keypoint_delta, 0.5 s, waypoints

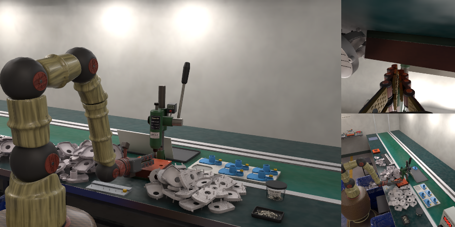R -73 515 1570, 50 11 86, -86 17 48, 1. Base. Camera 596, 1 20 98, 100 -3 0

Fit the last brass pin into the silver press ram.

R505515512497482502505480498 B500500500
